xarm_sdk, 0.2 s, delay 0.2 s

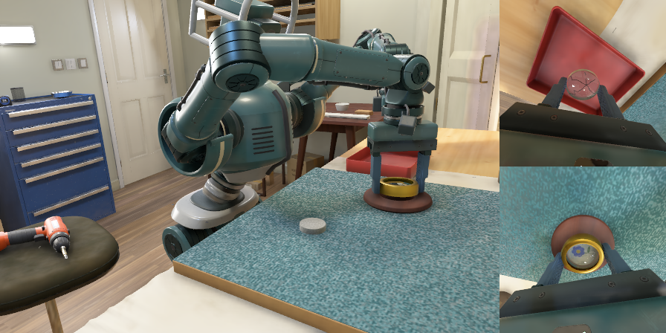R 457 -75 53, 0 -1 -100, -81 -58 1, 70. L 344 197 70, 0 0 -100, 35 -94 0, 58. Base. Camera 671 -759 314, -62 73 -30, 77 63 -6
right.set_servo_cartesian([457.0, -74.9, 52.9, 179.6, -0.4, -54.2])
right.set_gripper_position(544)
left.set_servo_cartesian([344.2, 197.1, 69.9, -179.8, -0.1, 20.3])
left.set_gripper_position(451)
base.move(0.0, 0.0, 0.0)

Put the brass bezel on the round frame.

right.set_servo_cartesian([455.9, -74.5, 59.0, 179.8, -4.7, -54.3])
right.set_gripper_position(470)
left.set_servo_cartesian([344.9, 196.6, 70.0, -179.8, 0.0, 20.3])
left.set_gripper_position(414)
base.move(-0.2, 0.1, 0.0)
